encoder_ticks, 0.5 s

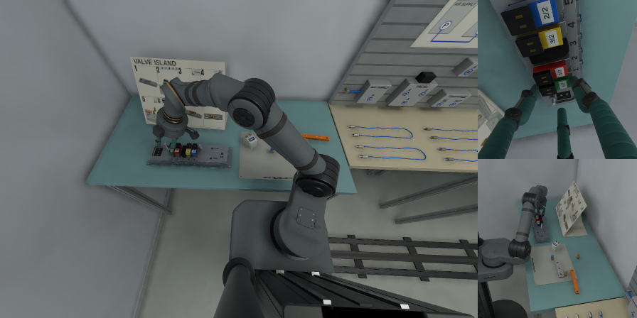R joints 20 -87 45 67 1 53 -75, 382 497 70, -2 44 -90, -87 -45 -20, 56. Torso joints 683. Base. Camera 6 172 646, 49 2 -87, 4 -100 0
2276,1059,2555,2805,2060,2656,1191,56,683,0,0,2048

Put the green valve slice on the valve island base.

2271,1062,2558,2805,2055,2657,1195,71,683,0,0,2048
